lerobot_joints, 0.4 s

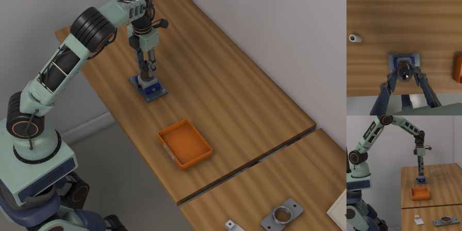R joints 34 38 54 104 -36 58 -149, 506 50 101, 0 0 -100, 6 -100 0, 44. Torso joints 349. Camera -273 -1069 1499, 39 49 -78, 76 -65 -3
{"j1.pos": 34.2, "j2.pos": 37.6, "j3.pos": 54.1, "j4.pos": 103.9, "j5.pos": -35.9, "j6.pos": 57.5, "j7.pos": -148.5, "grip.pos": 32, "t1.pos": 348.9}

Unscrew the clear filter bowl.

{"j1.pos": 34.8, "j2.pos": 38.5, "j3.pos": 55.2, "j4.pos": 103.5, "j5.pos": -36.9, "j6.pos": 58.5, "j7.pos": -154.0, "grip.pos": 25, "t1.pos": 349.0}
